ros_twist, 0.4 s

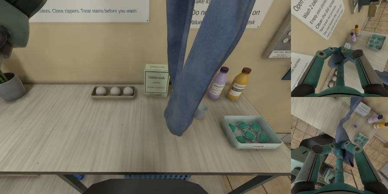R 386 -141 1502, 26 9 -96, 2 -100 -9, 2, tips 0 -11 145, 9 1 147, -6 4 147. L 596 -142 1501, 58 -59 -56, -69 -73 4, 2, tips 0 5 146, 3 -7 146, -13 -3 144. Base. Head 0 42. Camera 110 -1 1449, 74 0 -67, 0 -100 0

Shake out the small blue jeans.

right_twist: {linear: {x: 0.000, y: 0.049, z: -0.041}, angular: {x: -0.02, y: 0.02, z: 0.00}}
right_gripper: {position: 0.039}
right_thumb: {thumb_x: 0.000, thumb_y: 0.000, thumb_z: 0.000}
right_index: {index_x: 0.000, index_y: 0.000, index_z: 0.000}
right_middle: {middle_x: 0.000, middle_y: 0.000, middle_z: 0.000}
left_twist: {linear: {x: -0.002, y: 0.050, z: -0.041}, angular: {x: 0.14, y: 0.08, z: -0.07}}
left_gripper: {position: 0.036}
left_thumb: {thumb_x: 0.000, thumb_y: 0.000, thumb_z: 0.000}
left_index: {index_x: 0.000, index_y: 0.000, index_z: 0.000}
left_middle: {middle_x: 0.000, middle_y: 0.000, middle_z: 0.000}
cmd_vel: {linear: {x: 0.000, y: 0.000}, angular: {z: 0.000}}
head: {pan: 0.00, tilt: 0.00}
